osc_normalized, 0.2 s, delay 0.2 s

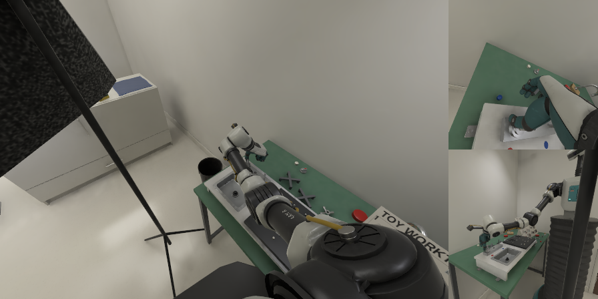R 508 -481 911, 1 0 -100, -22 -98 -1, 52, tips 23 12 124, 24 79 125, 7 79 125, -10 40 66, -21 39 59. Base. Head -30 44. Camera 66 -45 1568, 62 -36 -70, -50 -87 0

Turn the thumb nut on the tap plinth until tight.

[-0.015, 0.073, 0.009, 0.004, 0.000, 0.180, 0.07, -0.015, -0.010, 0.002, 0.000, 0.000, 0.000, 0.000, 0.000, 0.000, 0.000, 0.000, 0.000, 0.000, 0.000, 0.000, 0.000, 0.000, 0.000, 0.000, 0.000]
